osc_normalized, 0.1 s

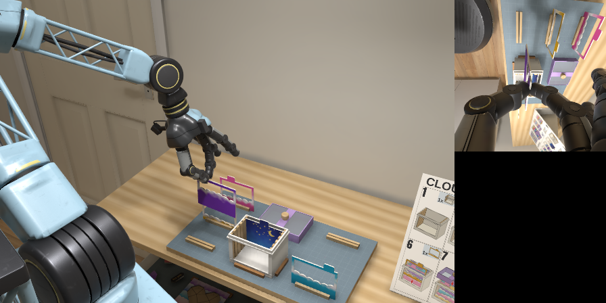R 492 238 1060, 20 -24 -95, 94 33 11, 0, tips 0 -12 175, 30 99 175, 0 7 177, -30 99 175. Base. Camera -124 -613 1767, 54 66 -53, 76 -65 -4

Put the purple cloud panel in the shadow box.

[0.076, -0.127, -0.002, 0.009, 0.001, 0.002, 1.00, 0.000, 0.000, 0.000, 0.000, 0.000, 0.000, 0.000, 0.000, 0.000, 0.000, 0.000, 0.000, 0.000, 0.000, 0.000]
